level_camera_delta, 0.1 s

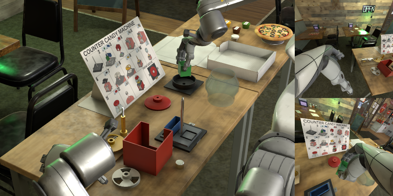R 128 827 1529, -26 96 -7, -21 1 98, 35, tips 15 26 134, 25 77 135, 6 77 135, -12 77 131. L -154 699 798, 22 84 50, 91 0 -40, 104, tips 9 10 133, 25 -112 135, 6 -113 135, -11 -113 131. Base. Camera 1092, 0 54 84, 100 0 0

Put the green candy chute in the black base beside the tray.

R495498473500528499485t500521494i499488497m500494498r500497499 L500500500500500500500t500500500m500500500 B500500500
